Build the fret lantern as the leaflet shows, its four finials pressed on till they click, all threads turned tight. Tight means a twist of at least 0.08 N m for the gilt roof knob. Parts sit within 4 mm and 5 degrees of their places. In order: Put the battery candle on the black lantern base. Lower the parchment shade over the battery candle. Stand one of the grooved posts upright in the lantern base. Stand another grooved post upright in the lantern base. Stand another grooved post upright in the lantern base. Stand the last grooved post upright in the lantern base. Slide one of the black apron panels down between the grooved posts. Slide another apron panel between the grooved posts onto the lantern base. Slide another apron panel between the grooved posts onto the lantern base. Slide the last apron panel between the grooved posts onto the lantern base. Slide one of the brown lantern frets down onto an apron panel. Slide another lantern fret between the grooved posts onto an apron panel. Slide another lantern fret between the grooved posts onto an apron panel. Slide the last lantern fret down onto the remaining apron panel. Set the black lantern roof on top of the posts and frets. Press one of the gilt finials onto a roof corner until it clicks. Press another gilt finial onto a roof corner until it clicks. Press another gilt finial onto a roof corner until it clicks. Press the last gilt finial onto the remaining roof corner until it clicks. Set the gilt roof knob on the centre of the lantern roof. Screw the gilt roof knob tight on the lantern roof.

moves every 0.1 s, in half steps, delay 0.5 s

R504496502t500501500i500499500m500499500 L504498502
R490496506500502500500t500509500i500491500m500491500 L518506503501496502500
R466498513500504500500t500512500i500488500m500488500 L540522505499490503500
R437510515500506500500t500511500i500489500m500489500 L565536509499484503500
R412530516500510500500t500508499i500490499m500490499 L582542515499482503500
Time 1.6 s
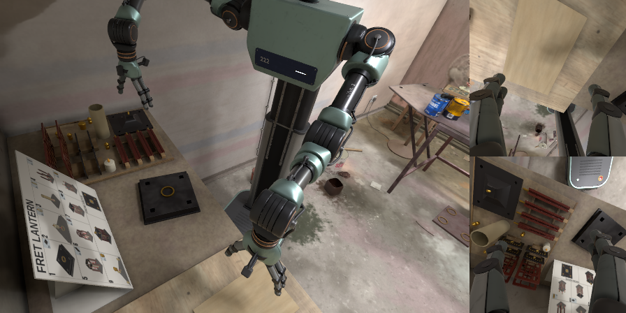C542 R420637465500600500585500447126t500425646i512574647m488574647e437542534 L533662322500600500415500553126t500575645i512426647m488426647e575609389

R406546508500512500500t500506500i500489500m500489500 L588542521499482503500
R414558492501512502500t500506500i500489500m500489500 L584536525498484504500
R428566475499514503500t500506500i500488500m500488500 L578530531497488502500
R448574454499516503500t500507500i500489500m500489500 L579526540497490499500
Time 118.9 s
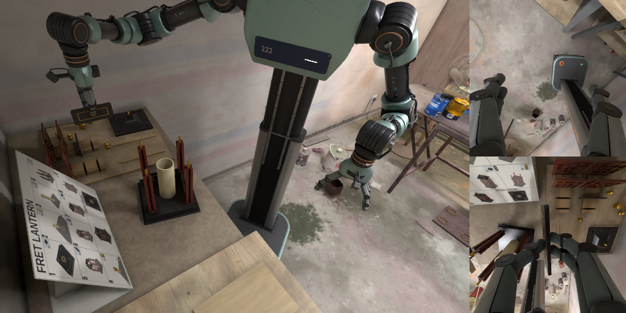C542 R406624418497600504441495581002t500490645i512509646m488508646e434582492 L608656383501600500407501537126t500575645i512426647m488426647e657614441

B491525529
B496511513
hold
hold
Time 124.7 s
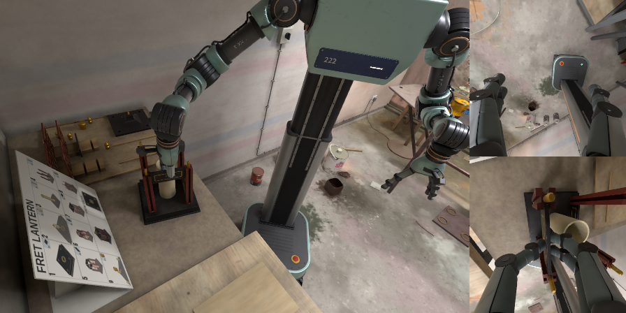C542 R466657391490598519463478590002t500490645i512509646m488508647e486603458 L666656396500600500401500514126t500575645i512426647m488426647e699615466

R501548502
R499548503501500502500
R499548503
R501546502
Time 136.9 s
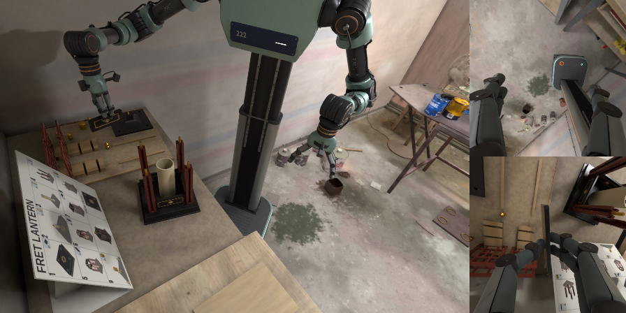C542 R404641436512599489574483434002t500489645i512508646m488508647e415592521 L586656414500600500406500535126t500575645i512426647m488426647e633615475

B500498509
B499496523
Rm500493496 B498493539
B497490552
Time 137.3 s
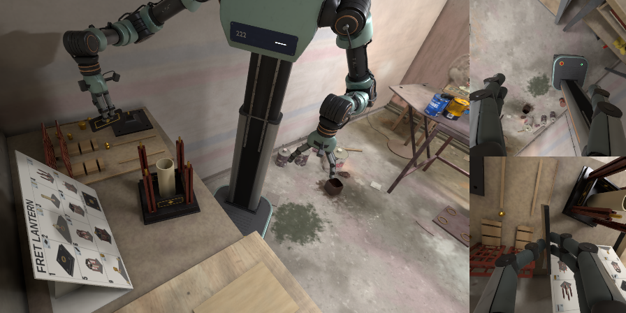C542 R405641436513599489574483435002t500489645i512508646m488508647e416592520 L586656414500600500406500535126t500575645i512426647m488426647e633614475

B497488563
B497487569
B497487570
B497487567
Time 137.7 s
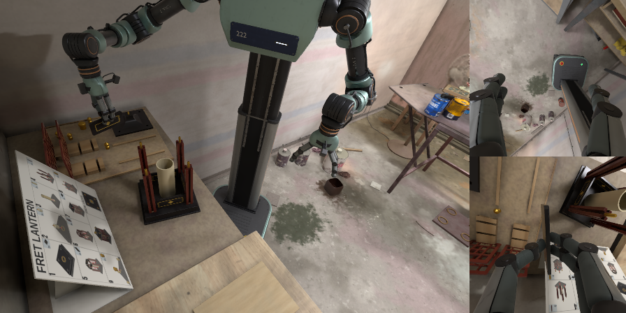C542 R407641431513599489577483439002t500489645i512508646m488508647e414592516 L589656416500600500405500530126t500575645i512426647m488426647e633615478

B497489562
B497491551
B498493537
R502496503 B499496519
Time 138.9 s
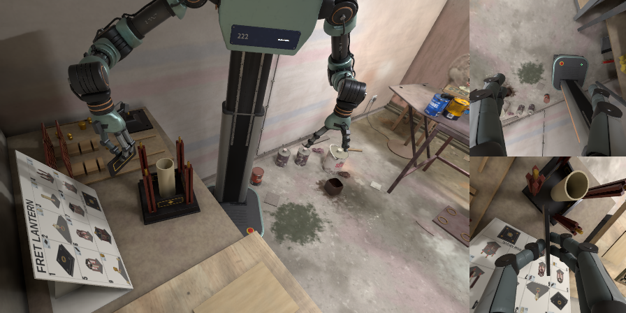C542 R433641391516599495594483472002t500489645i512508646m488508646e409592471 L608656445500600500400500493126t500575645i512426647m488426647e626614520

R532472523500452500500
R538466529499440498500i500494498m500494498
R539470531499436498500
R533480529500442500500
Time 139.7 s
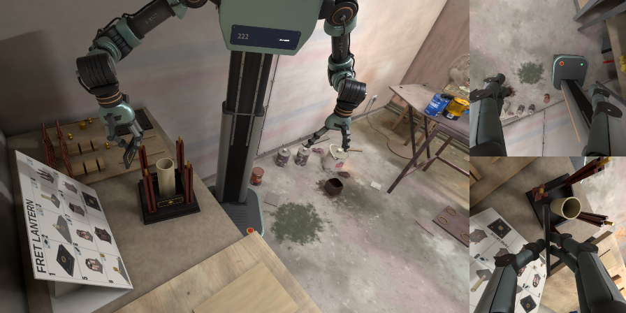C542 R440635396517598501598483509002t500489645i512508646m488508646e409592470 L608656445500600500400500493126t500575645i512426647m488426647e626615520

hold
hold
hold
hold
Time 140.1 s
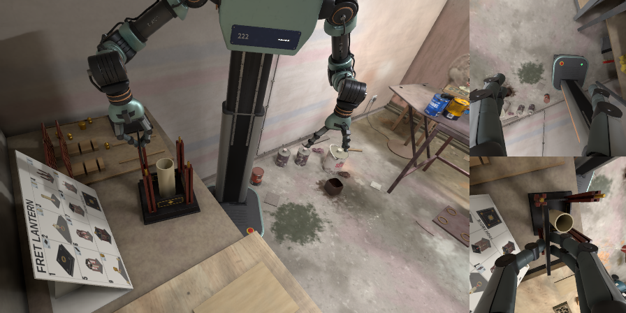C542 R444635400516599506591483537002t500489645i512508646m488508646e411595470 L608656445500600500400500493126t500575645i512426647m488426647e626615520

R500500504498500501500
R502502503499498505500
R505506504499498510500
R505508504498498508500
R502508503
R502508503
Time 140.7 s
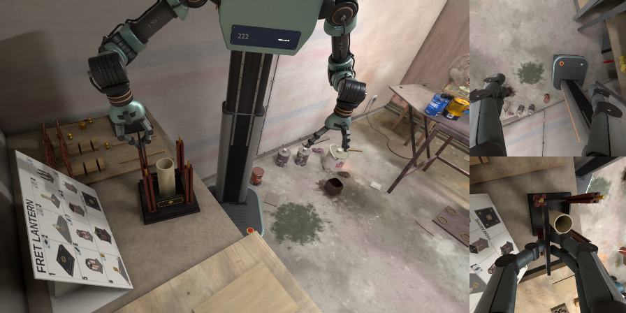C542 R445635400517598507591482537002t500489645i512508646m488508646e412597470 L608656445500600500400500493126t500575645i512426647m488426647e626614520

R499508503
R499510503
R501510502
R501510502
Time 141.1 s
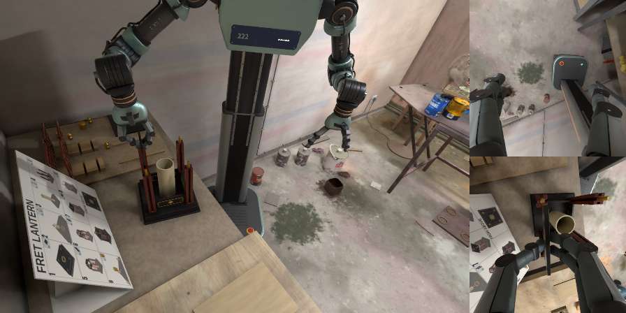C542 R445637400512599506591487539002t500489645i512508646m488508646e415600470 L608656445500600500400500493126t500575645i512426647m488426647e626615520

R501508502
R501508502
R501510502
R502510503
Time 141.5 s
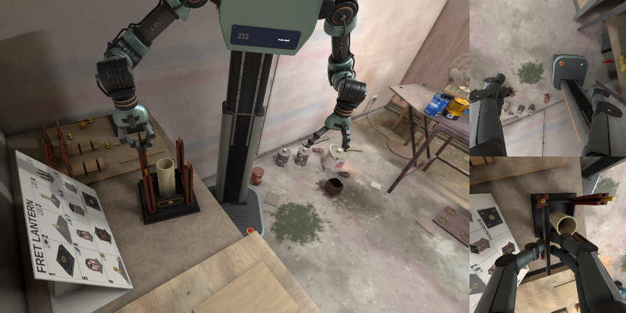C542 R445639400511599506591487539002t500489645i512508646m488508646e416601471 L608656445500600500400500493126t500575645i512426647m488426647e626614520

R502510503
R499508503
R499508503
R501510502
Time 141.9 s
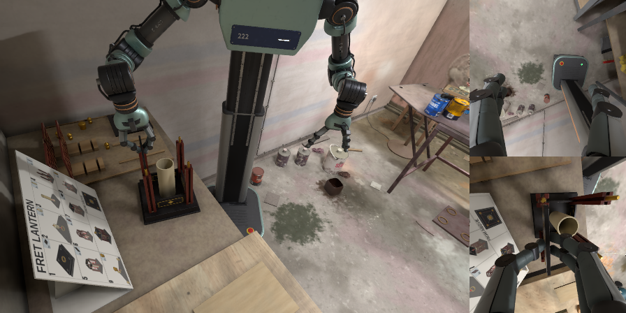C542 R445642400511599506591487539002t500489645i512508646m488508646e417602471 L608656445500600500400500493126t500575645i512426647m488426647e626615520

R501510502
R501508502
R502508503
hold
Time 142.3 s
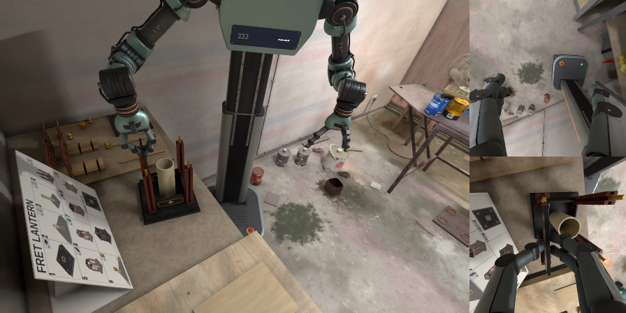C542 R445644400511599506591487539002t500489645i512508646m488508646e418603472 L608656445500600500400500493126t500575645i512426647m488426647e626614520

hold
hold
R499518503
R499538503501500497500
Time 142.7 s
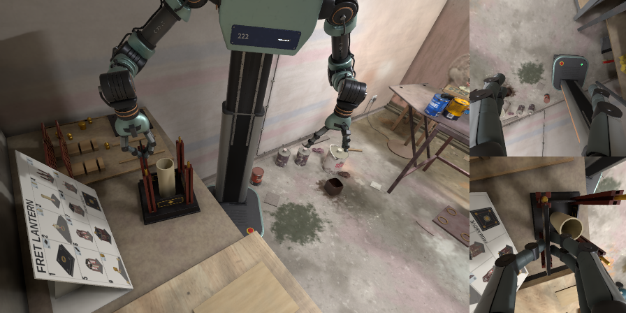C542 R445647400511599506591487539002t500489645i512508646m488508646e419605472 L608656445500600500400500493126t500575645i512426647m488426647e626615520

R499548503503500494500
R498548501505500488500
R498546501506500483500
R498542501506500483500
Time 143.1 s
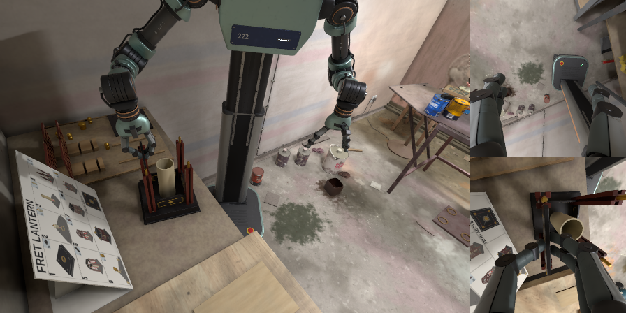C542 R445647400511599506591487539002t500489645i512508646m488508646e420605472 L608656445500600500400500493126t500575645i512426647m488426647e626615520

R498540501508500482500
R498542501507500480500
R498542501506500483500
R499544503505500488500
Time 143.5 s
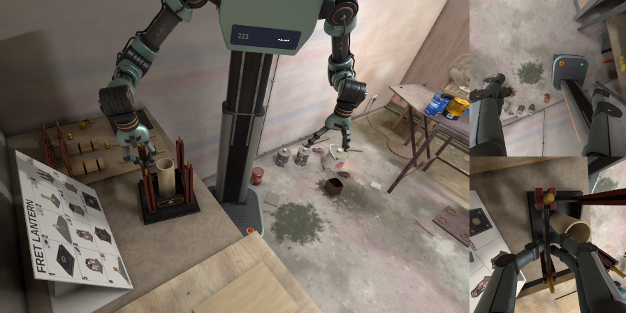C542 R445657400516598508590482539002t500489645i512508646m488508646e423608473 L608656445500600500400500493126t500575645i512426647m488426647e626615520

R499548503
R501550502
R501552502
R501548502500500500500
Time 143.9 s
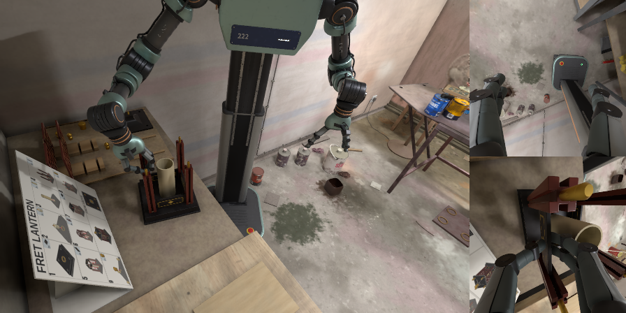C542 R445666400530594514587467537002t500489645i512509646m488508646e425609471 L608656445500600500400500493126t500575645i512426647m488426647e626615520

R501540502
R501532502
R499524503
R499516503
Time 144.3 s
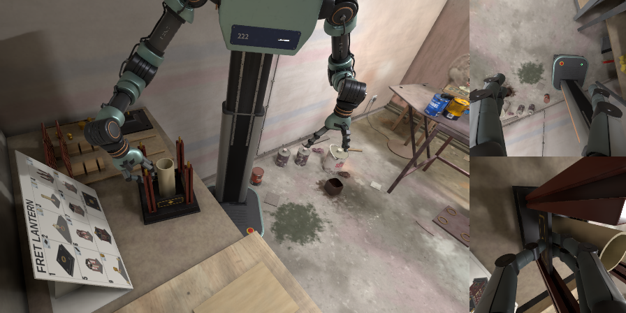C542 R444677400535592516585461536002t500490645i512509647m488509647e430612469 L608656445500600500400500493126t500575645i512426647m488426647e626614520

R501508502t500507497i500492496
R501502502
hold
hold
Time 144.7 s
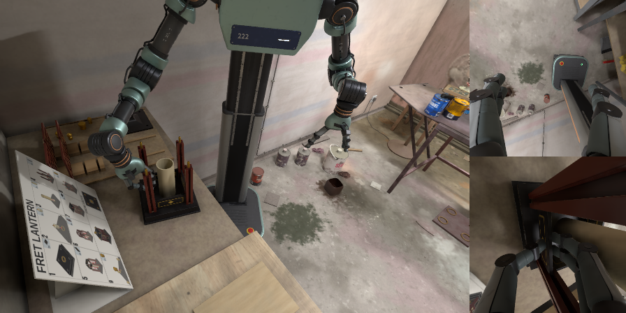C542 R445686400535592516585461536002t500490645i512509647m488509647e434614467 L608656445500600500400500493126t500575645i512426647m488426647e626614520

R501500502t500504499i500496499m500496499
Rt500500501i500500501m500499500
Rt500498500i500501500m500501500
R501498502t500497500i500502500m500503500
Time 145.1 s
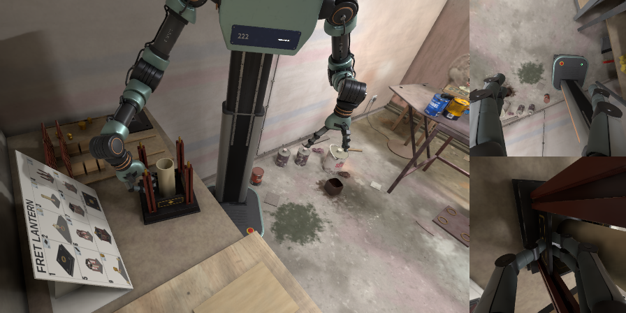C542 R444689400535592516585461536002t500490645i512509646m488509647e435615467 L608656445500600500400500493126t500575645i512426647m488426647e626614520

R501496502t500496499i500504499m500504499
R499492503t500496500
R497478502t500498500i500504500m500504500
R496462500t500497500i500504500m500505500
R491450501498500501500t500495500i500506500m500506500
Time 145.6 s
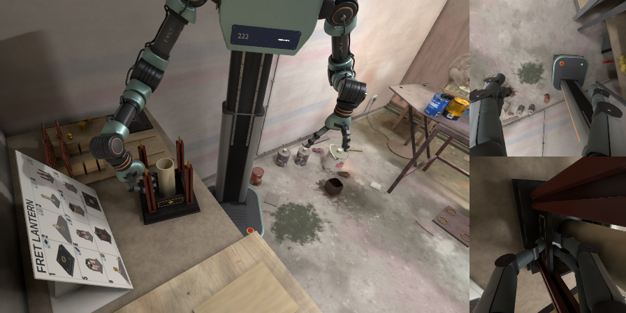C542 R445689400535592516585461536005t500488645i512510647m488510647e435615467 L608656445500600500400500493126t500575645i512426647m488426647e626615520

R481446499498498504500
R458446494493494508500i500503500
R435446491491490512500
R423452491490488515500
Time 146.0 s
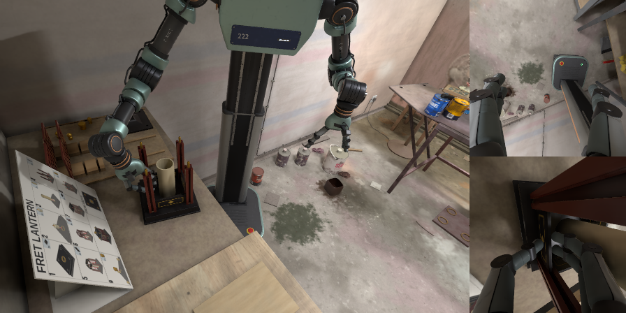C542 R444686400535592516585461536013t500484645i512514647m488514647e434614467 L608656445500600500400500493126t500575645i512426647m488426647e626614520

R423462491488488516500
R441474495491492512500
R459482496494494510500
R478490499
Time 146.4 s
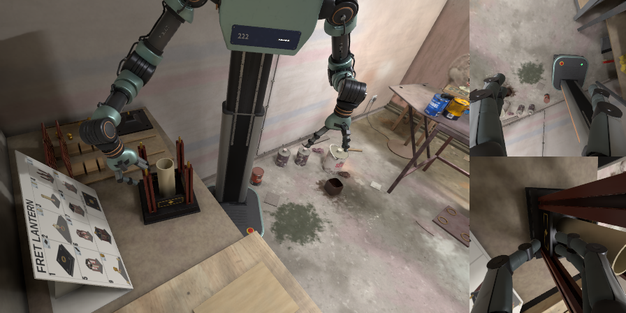C542 R437675399530594513585467540022t500480645i512519647m488519646e427610469 L608656445500600500400500493126t500575645i512426647m488426647e626614520

hold
R501496502498500501500
hold
hold
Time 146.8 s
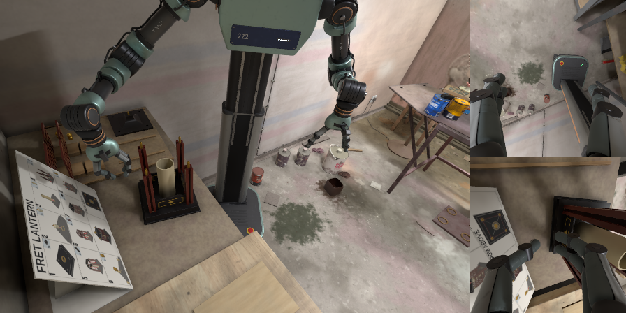C542 R423668396520598509585478548023t500480645i512519647m488519646e418603470 L608656445500600500400500493126t500575645i512426647m488426647e626614520

B499499500
B495492495
B487480488
B478468480
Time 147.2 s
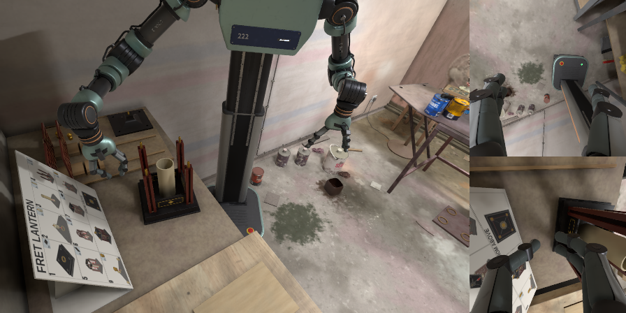C542 R421667396518598508585480549023t500480645i512519647m488519646e417602470 L608656444500600500400500493126t500575645i512426647m488426647e626615520

B472460476
B470457474
B473461476
B480471482
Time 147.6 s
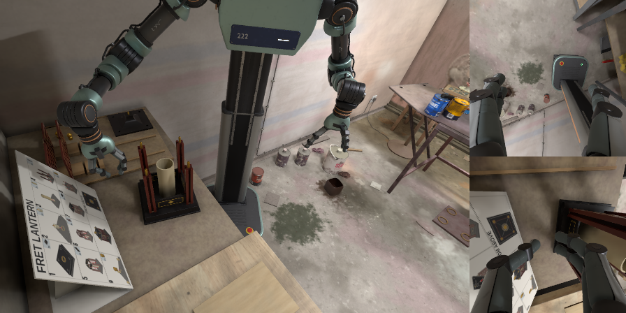C542 R419667398518598508585481548023t500480645i512519647m488519646e416602472 L606657444500600500400500494126t500575645i512426647m488426647e624614520

B489485490
hold
hold
hold
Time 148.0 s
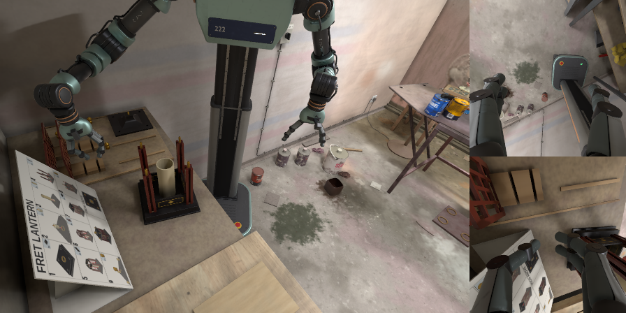C542 R392668418519598506588480542023t500480645i512519647m488519646e397601490 L582656451500600500400500501126t500575645i512426647m488426647e609614525

hold
hold
hold
hold
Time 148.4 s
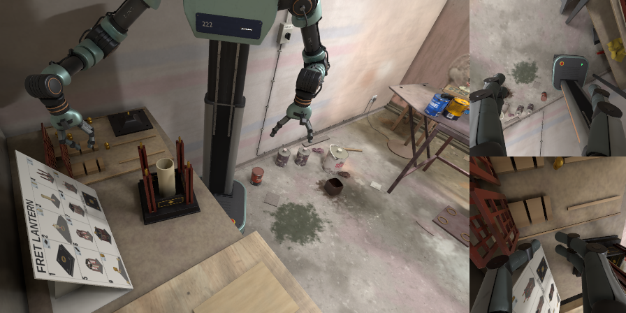C542 R384667425519598505590480540023t500480645i512519647m488519646e388602500 L575656454501600500400501504126t500575645i512426647m488426647e602614526

hold
hold
R502496499
R478488501497496506500
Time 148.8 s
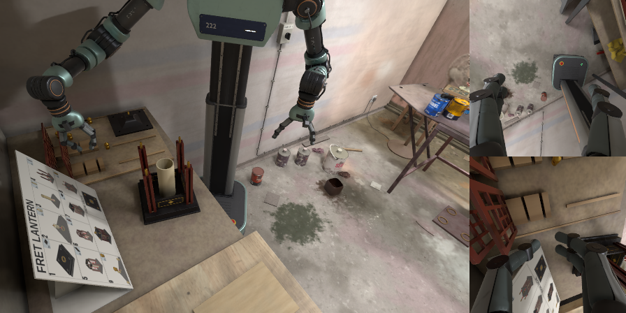C542 R385667424519598506590480540023t500480645i512519647m488519646e389602499 L575656453500600500400500504126t500575645i512426647m488426647e601614526

R450478501494490513500
R428474500493486520500
R418476499492484523500
R433490500494486517500
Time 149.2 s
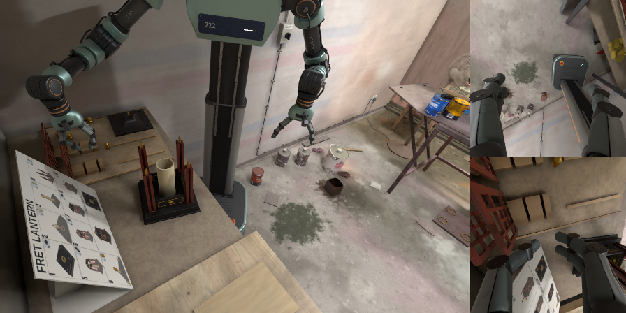C542 R385667425519598506590480540023t500480645i512519647m488519646e388602499 L576656453500600500400500504126t500575645i512426647m488426647e601615526

R456506500495492512500
R481508499498496508500
hold
hold
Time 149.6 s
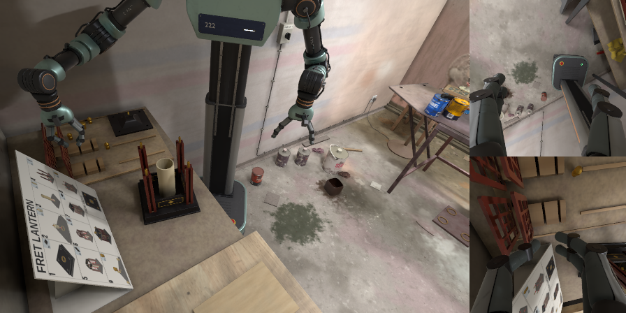C542 R373664424508600503588492547023t500480645i512519647m488519646e385598500 L575656453500600500400500504126t500575645i512426647m488426647e601614526

hold
hold
R498516504t500503500i500496500m500496500
R496532505497500499500t500504500i500495500m500495500
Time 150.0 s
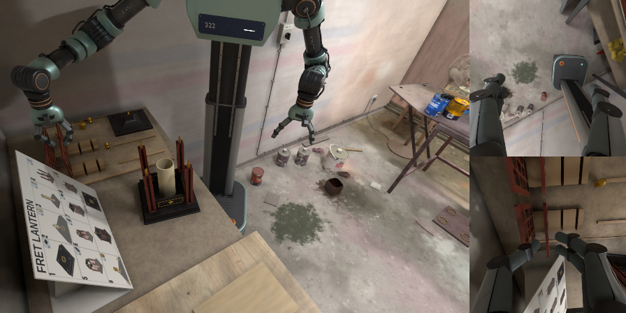C542 R364664423500600501585500552023t500480645i512519647m488519646e383596500 L575656453500600500400500504126t500575645i512426647m488426647e601615526

R499536505t500504500i500495500
R500530504t500504500i500495500m500495500
R501518502t500504500i500495500m500495500
R503506501t500504500i500495500m500495500
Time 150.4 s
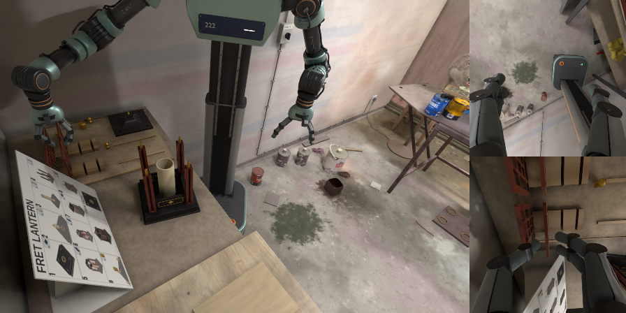C542 R364664423500600500585500553023t500480645i512519647m488519646e383596500 L575656453500600500400500504126t500575645i512426647m488426647e601614526

Rt500504500i500495500m500495500
Rt500504500i500495500m500495500
Rt500504500i500495500m500495500
Rt500501500i500499500m500499500
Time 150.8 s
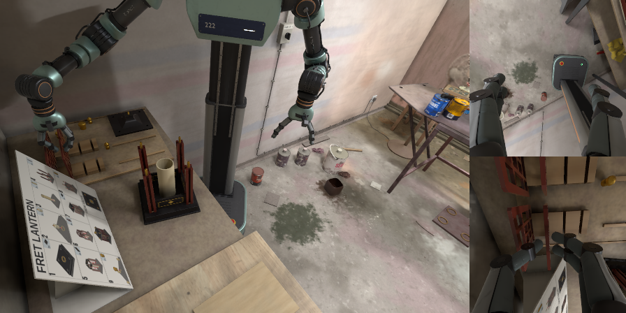C542 R363672424500600500585500552012t500484645i512513647m488514647e386599499 L575656453500600500400500504126t500575645i512426647m488426647e601615526

Rt500505498i500496498m500496498
Rt500510495i500492496m500493496
R499500503t500513494i500490495m500490495
R500500504m500491496
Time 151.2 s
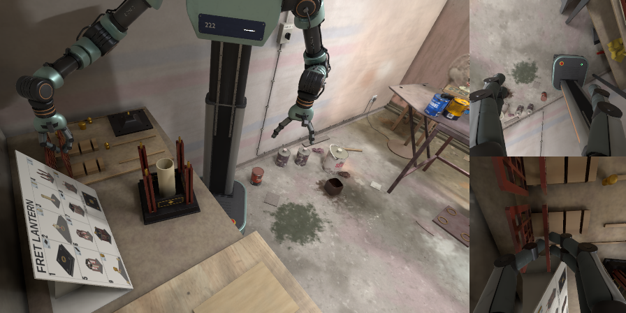C542 R364672424500600499585500552003t500488646i512508647m488509647e386600499 L575656453500600500400500504126t500575645i512426647m488426647e601614526

Rm500491496
Ri500490496
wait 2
R501476502
R504454502
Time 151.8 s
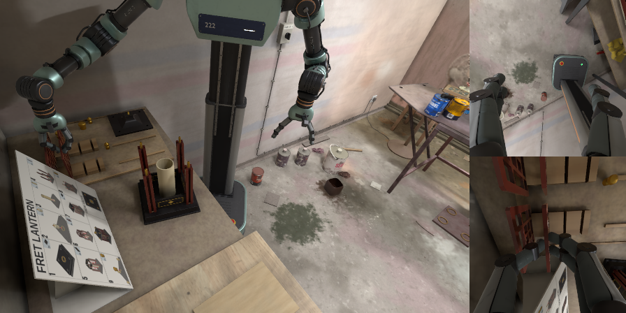C542 R363673424500600499585500552001t500489645i512507646m488508646e386600499 L575656453500600500400500504126t500575645i512426647m488426647e601615526

R515434503500504500500
R533426504500510500500
R558414504500520500500
R580410507502526499500
